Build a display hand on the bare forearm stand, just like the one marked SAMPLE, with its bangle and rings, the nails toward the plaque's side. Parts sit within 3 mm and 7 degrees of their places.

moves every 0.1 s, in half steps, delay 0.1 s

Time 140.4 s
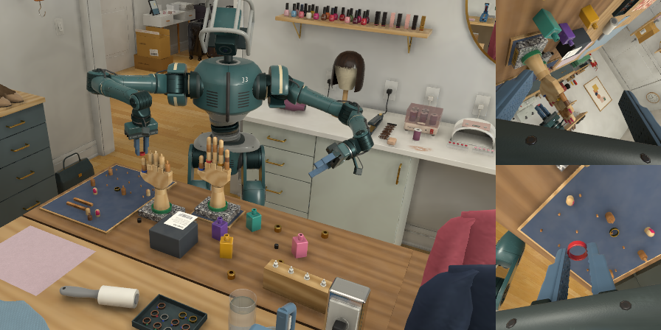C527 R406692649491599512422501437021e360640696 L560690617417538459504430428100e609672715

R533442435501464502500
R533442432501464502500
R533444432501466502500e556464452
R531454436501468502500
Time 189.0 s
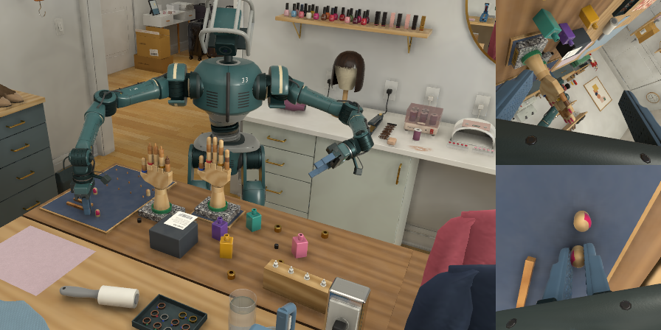C527 R361736615499600500509500400014e366658686 L560690617417537459504430428100e610671715

R535418508500504500500
R552410510500506500500
R558410512502506499500
R563412514502506499500e496462508
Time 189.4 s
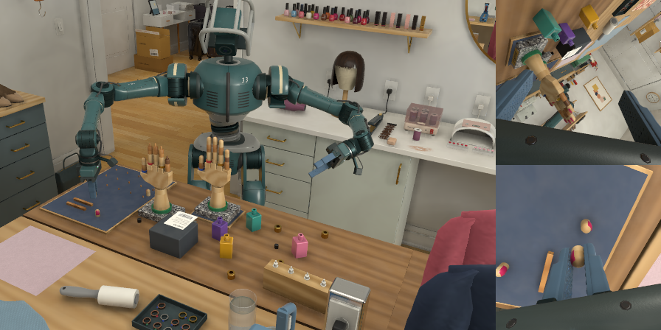C527 R369719616499600499505499400014e363651690 L561690617417537459504430428100e610671715

R564414515e499462506
R565416514501506502500e504466502
R567418513502506499500e509468495
R568418514502506499500e512466493
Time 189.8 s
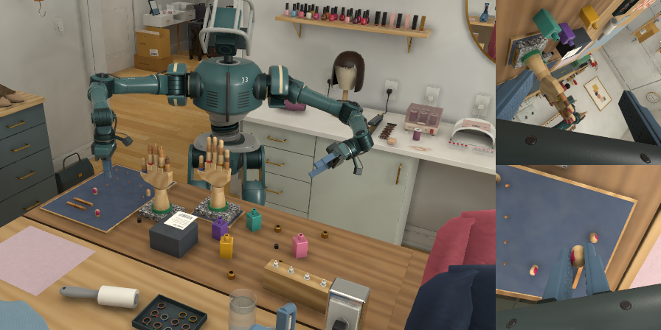C527 R386698619500600500501500400014e363641691 L561690617417537459504430428100e610671715

R569418516500506500500
R571418515500506500500
R571420515502506499500
R573422513502506499500
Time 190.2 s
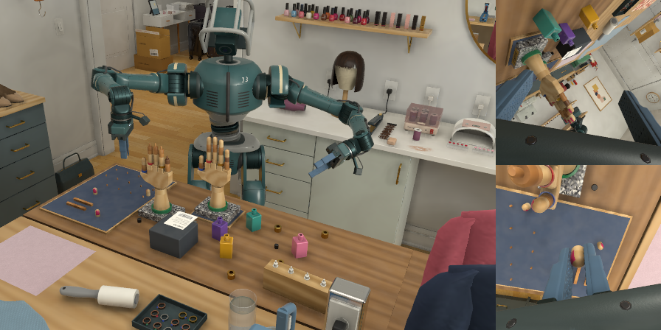C527 R401679622500600500496500400014e367634688 L561690617417537459504430428100e610671715

R574424515500506500500
R571436515500504500500
R560454514500504500500e530468486
R540474509
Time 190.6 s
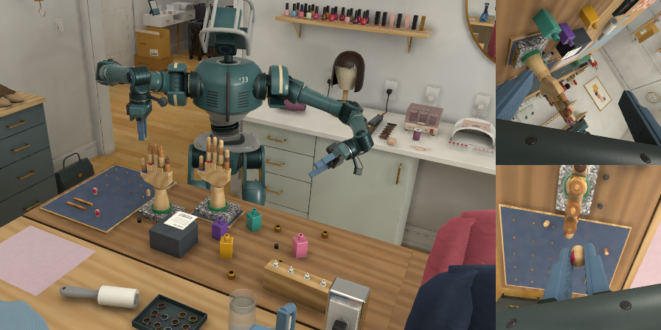C527 R416666625500600500492500400014e374627685 L561690617417537459504430428100e610671715

R518490503
hold
hold
hold
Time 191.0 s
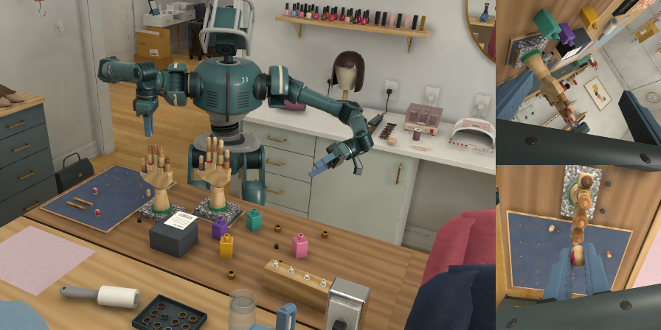C527 R418664625500600500492500400014e375626684 L560690617417537459504430428100e610671715

R500510500
R500522500
R499526498
R499526498
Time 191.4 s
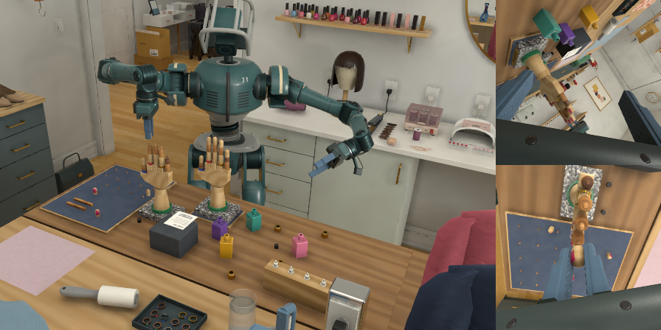C527 R418668625500600500492500400014e374627684 L561690617417537459504430428100e610671715

R500524500
R500522500
R500518500
R500516500
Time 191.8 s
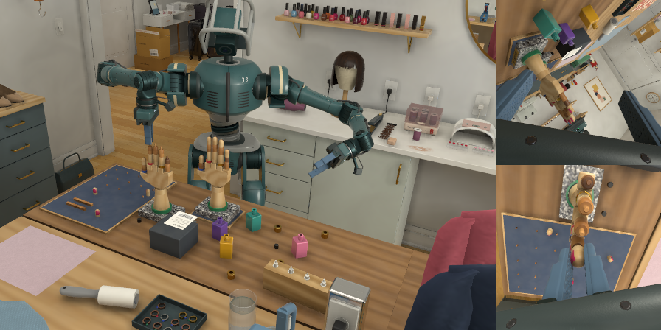C527 R418672625500600500492500400014e373629684 L561690617417537459504430428100e610671715

R500510500
hold
hold
hold
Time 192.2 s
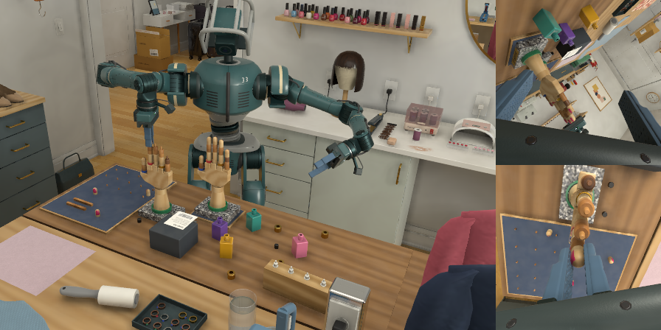C527 R418674625500600500492500400014e373630684 L561690617417537459504430428100e610671715

R500502500500500500515
hold
hold
hold
R500484500500502500500
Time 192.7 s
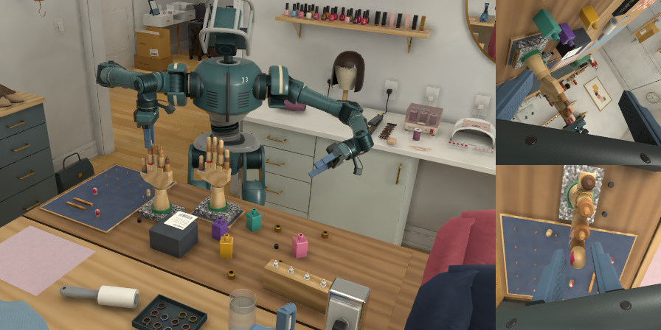C527 R418674625500600500492500400029e373630684 L561690617417537459504430428100e610671715

R500458500500504500500
R495446517500516500500
R484454547497534500500
R476484569494548499500
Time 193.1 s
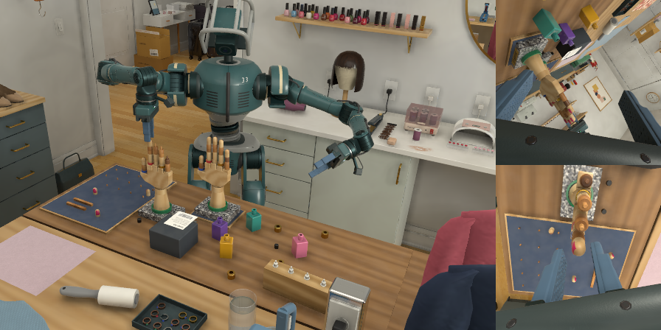C527 R418666628500600499483499402029e371627687 L561690617417537459504430428100e610671715

R472522574494554499500e445512560
R476554566494556499500
R481572556493554498500
R484582547495554497500
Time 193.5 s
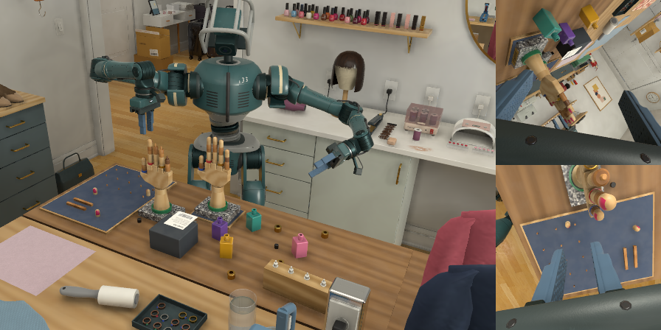C527 R413672643499600494445495416029e360632699 L561690617417537459504430428100e610671715

R486586537496554495500
R490590529496554495500
R492592522493554495500
R494592518493554495500e487530518
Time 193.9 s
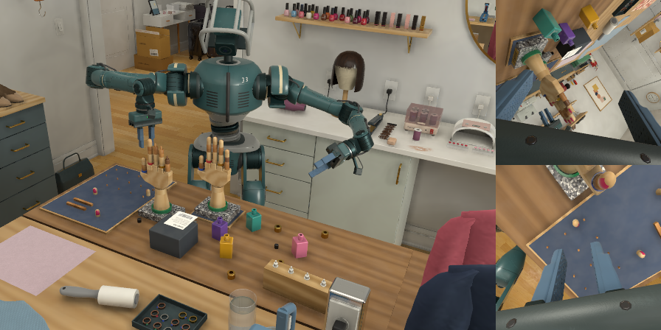C527 R410689650499600491420494441029e355639705 L560690617417537459504430428100e610671715

R496592514495554494500e490524513
R496594508494554492500e493524508
R497596505492554493500
R498588504494548492500
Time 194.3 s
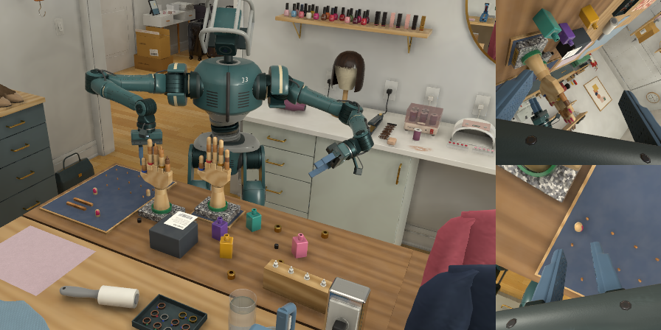C527 R409712653498599486401496483029e353646708 L561690617417537459504430428100e610671715

R500574500495542494500
R499550498496530495500
R500524500497514497500
hold
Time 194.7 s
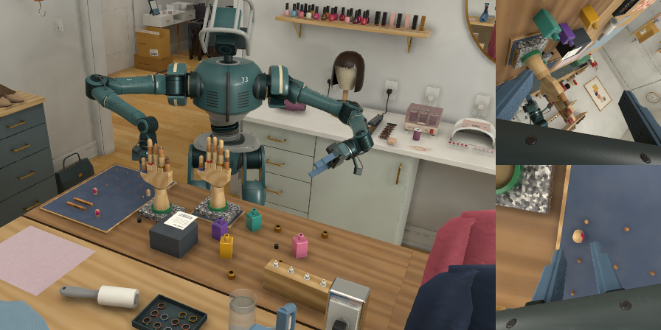C527 R409726653498599483401500510029e353650706 L561690617417538459504430428100e610671715

hold
hold
R500494497506512498500
R499490496512524496500
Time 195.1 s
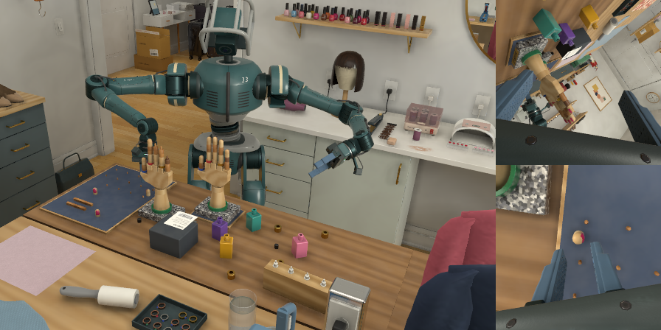C527 R409726653498599483401500511029e353650707 L561690617417537459504430428100e610671715

R501492494515528496500
R499496493516528497500
R498498491516528497500e512488477
R499500493513526497500
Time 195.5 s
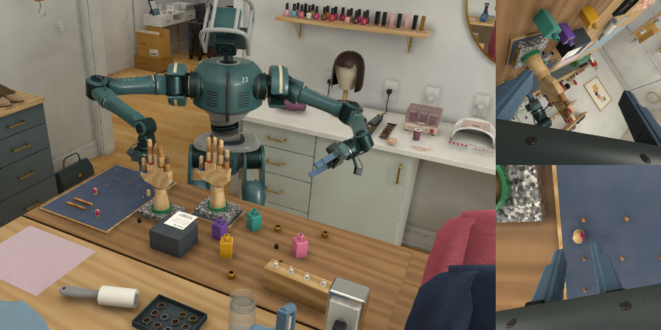C527 R409725652499600493405501530029e355649703 L561690617417537459504430428100e610671715

R501500494509516498500
hold
hold
hold
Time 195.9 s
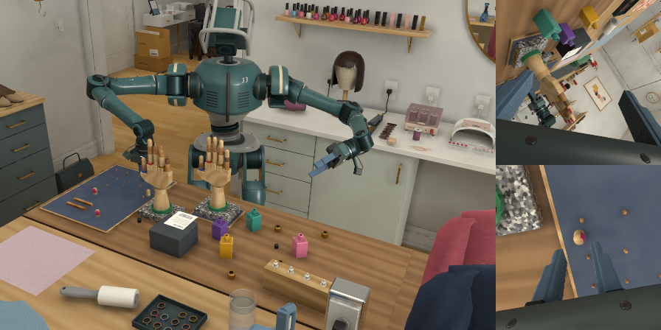C527 R409725651500600500409500542029e356647700 L560690617417537459504430428100e610671715

R498502501500492500500
R498504501500482500500
R500506500500478500500
R500506500500480500500
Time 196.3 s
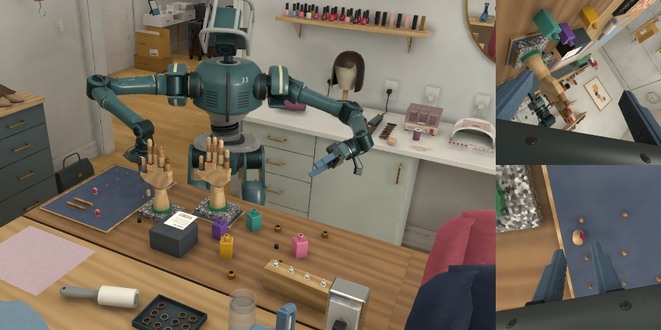C527 R408725651500600500406500534029e356648700 L561690617417537459504430428100e610671715

R500504500500488500500
hold
hold
R500522500
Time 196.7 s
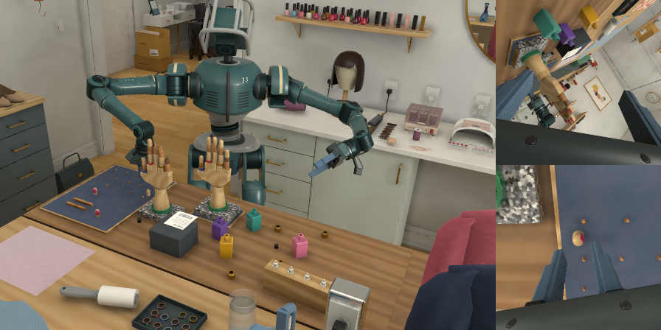C527 R408726651500600500404500527029e356648700 L561690617417537459504430428100e610671715

R500544500
R500550500
R502542499
R502530499
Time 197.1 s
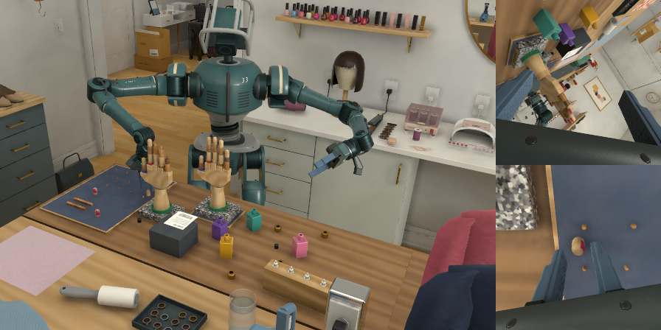C527 R408733651500600501404500527029e357650698 L560690617417538459504430428100e610671715

R500520500
R500512500
hold
hold
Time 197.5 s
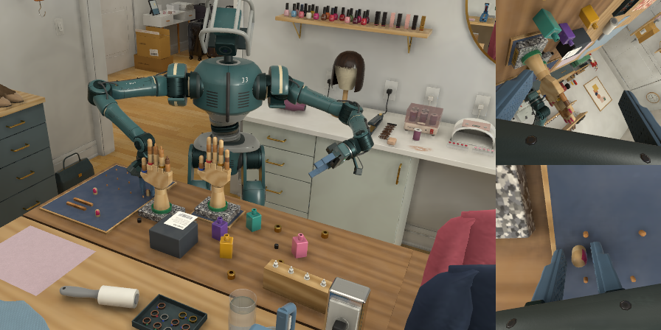C527 R408738651500600500404500527029e358652696 L560690617417537459504430428100e610671715

hold
R500498500500500500471
hold
R500500500
hold
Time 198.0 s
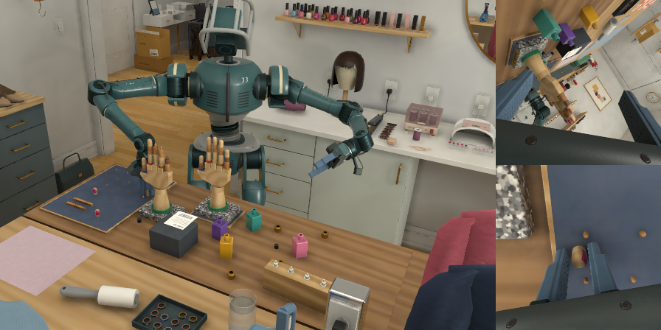C527 R408738651500600500404500527016e358652697 L561690617417537459504430428100e610671715

hold
hold
R500488500500504500500
R500464500500510500500e495484509
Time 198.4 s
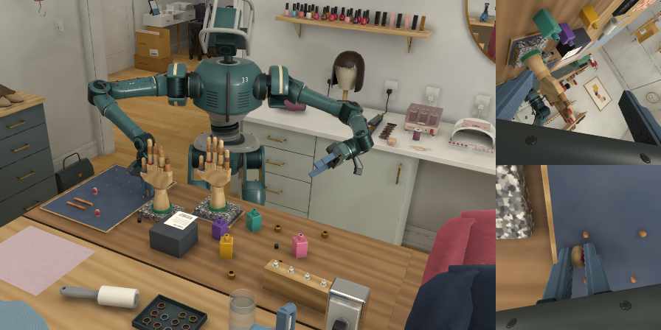C527 R408737651500600500404500528015e358651697 L561690617417537459504430428100e610671715

R500436500500524500500e493476513
R500418500500540500500 Le499504498
R500408497500550500500e491474520
R502406496500554500500
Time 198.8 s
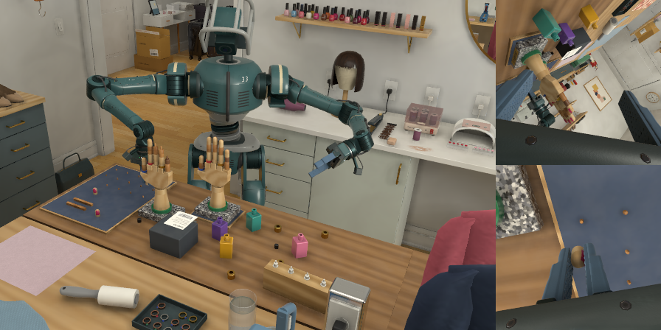C527 R408721651500600500415500552015e356647701 L560690618417537459504430428100e609672715

R503404495500556500500
R502408493501554502500
R504408489501554502500
R509408485500554500500
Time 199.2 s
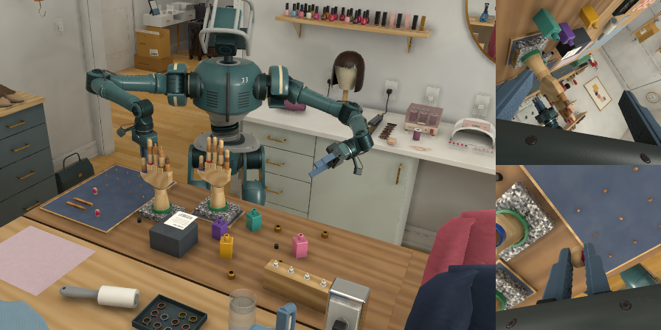C527 R409700649500600500443500582015e356641702 L560690617417537459504430428100e609672715

R510408484500554500500e514462489
R511408481502554499500e519458485
R514410476502554499500e523458481
R517414471500554500500e530458476
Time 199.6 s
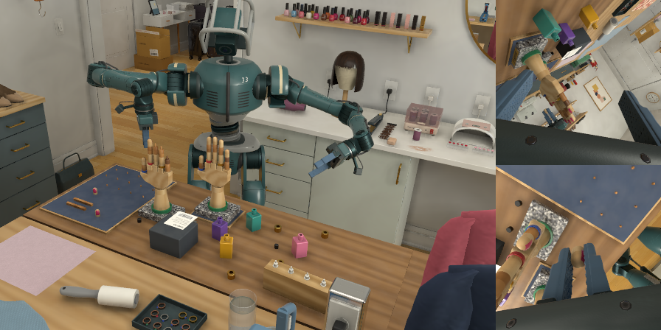C527 R412680645501600500481500598015e360633699 L561690617417537459504430428100e609672715

R521416462500556500500e536456471
R525422454500556500500e545452466
R532436444500554500500
R538454433500554500500
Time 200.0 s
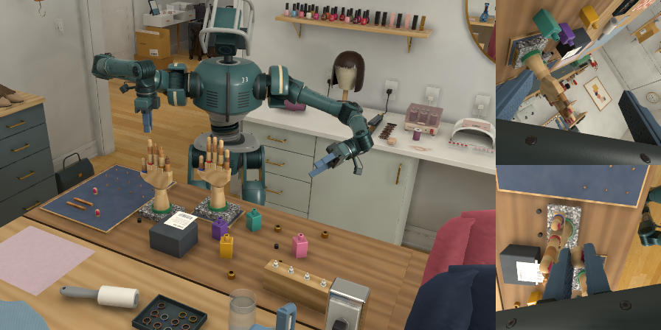C527 R417663635501600500523500597015e370623691 L560690618417537459504430428100e609672715

R538480433500550500500
R530512445497544500500
R520524464497530500500
R507514484499514498500
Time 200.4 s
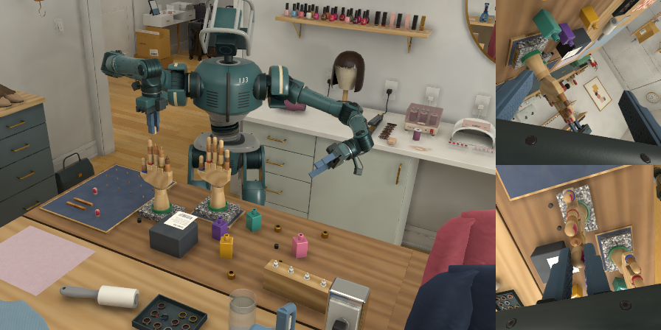C527 R423662624500600500551500586015e379620684 L561690617417537459504430428100e609672715

hold
hold
R498512501
R500522500
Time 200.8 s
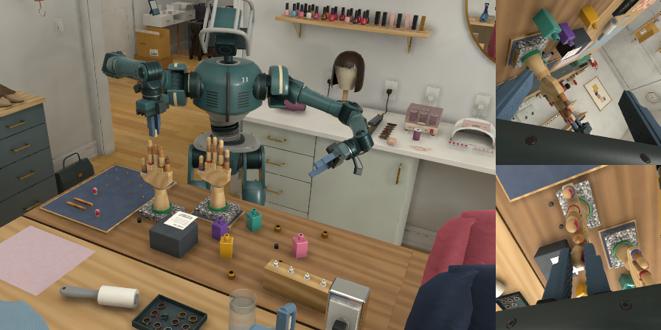C527 R424664623501600499554500584015e380620683 L561690617417537459504430428100e609672715

R500526500
R500526500
R500524500
R500522500
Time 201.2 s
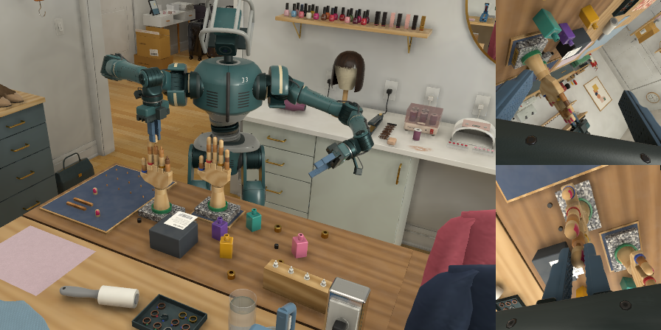C527 R424669623501600499554500584015e379622682 L561690617417537459504430428100e609672715

R500518500
R500516500
R498510501
hold
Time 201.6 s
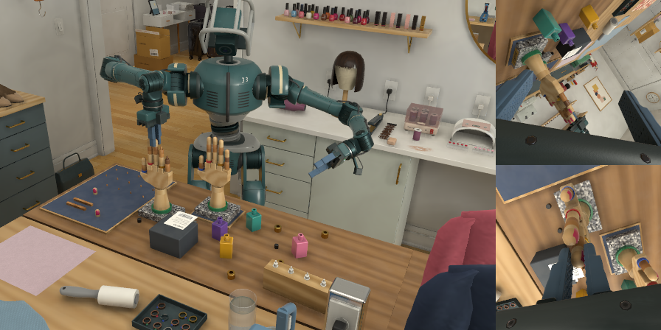C527 R424672623501600499554500584015e378624682 L561690617417537459504430428100e609672715

hold
hold
R500502500501500502514
hold
hold
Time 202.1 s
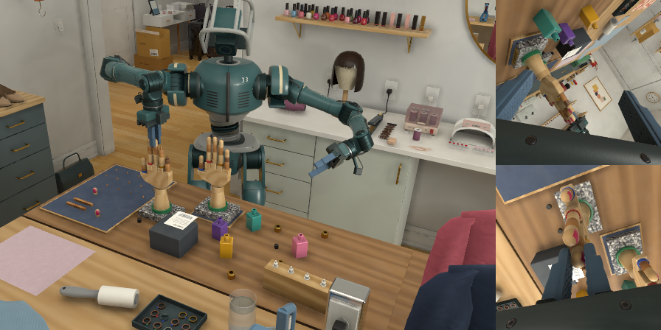C527 R424672623501600499554500584020e378624682 L561690617417537459504430428100e609672715

hold
R500486500
R500460500500498500500
R479460509500490497500
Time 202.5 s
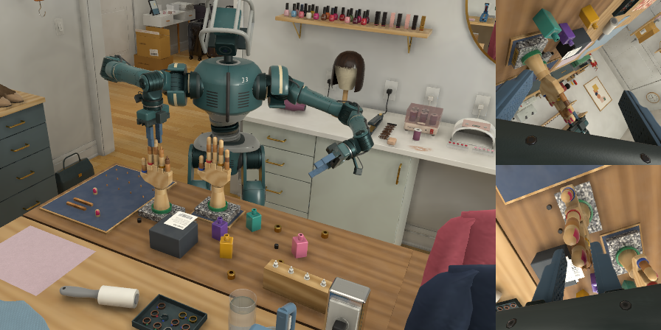C527 R424669623500600500553500585029e379622682 L560690617417537459504430428100e609672715

R442488521500480497500
R416522529502472496500
R410542532502468496500
R415552532502468496500
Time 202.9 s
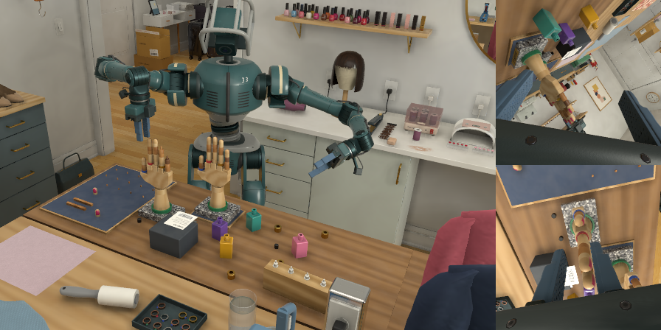C527 R408671629504600501536498593029e367628691 L560690617417537459504430428100e609672715

R420556531502468496500e449538549
R420558528502470496500e455536552
R420560528501470494500
R421564530501468494500
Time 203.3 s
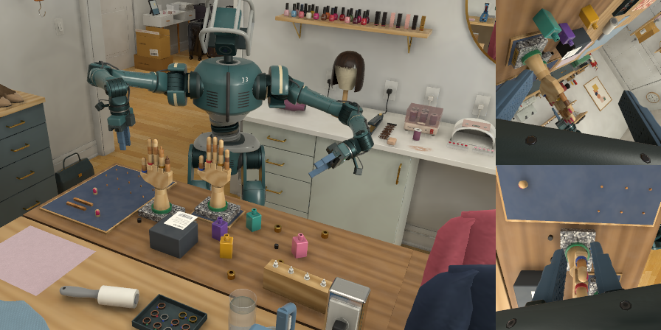C527 R391684636507600503513496599029e357637702 L561690617417537459504430428100e609672715

R423564529501468494500
R425566527501470494500
R426568526499470496500
R426570526499468496500
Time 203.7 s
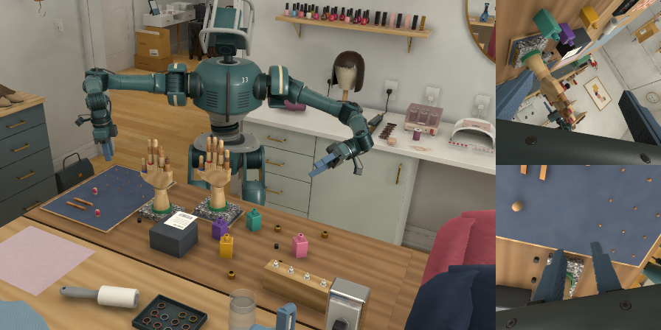C527 R376697641510599505493496600029e352644710 L561690617417537459504430428100e609672715

R429572527499468496500
R433576526499470496500
R439578523498470494500
R451576519498472494500
